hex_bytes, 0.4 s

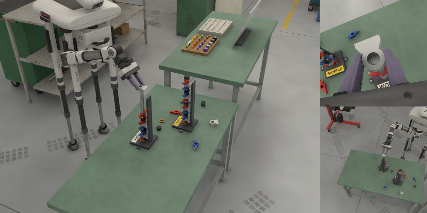R -124 978 1568, 57 71 -42, -59 -1 -81, 33. Base. Camera 1354, -1 58 82, 100 2 0

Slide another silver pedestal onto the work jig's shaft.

7C27ED88E8097FE7F6FFB800800800
